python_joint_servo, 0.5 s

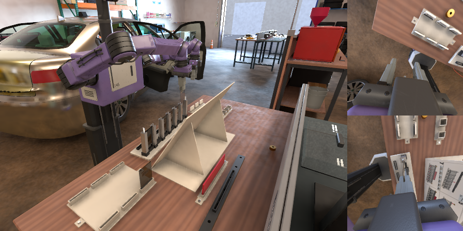R joints 117 -3 79 84 -34 -90 17, 401 148 212, 0 11 -99, 100 2 0, 3. L joints 127 109 72 124 -35 -142 81, 330 470 181, 0 0 -100, 17 -99 0, 46. Torso joints 790. Base. Camera 837 -738 537, -43 78 -45, 88 48 -1
right.servo_j([2.050, -0.051, 1.376, 1.462, -0.588, -1.566, 0.300])
right.gripper.move(0.003)
left.servo_j([2.208, 1.908, 1.250, 2.156, -0.610, -2.478, 1.417])
left.gripper.move(0.046)
torso.move(0.790)
base.move(0.000, 0.000, 0.000)

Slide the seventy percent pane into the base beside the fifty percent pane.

right.servo_j([2.059, -0.162, 1.338, 1.348, -0.519, -1.662, 0.315])
right.gripper.move(0.000)
left.servo_j([2.208, 1.908, 1.251, 2.157, -0.609, -2.479, 1.419])
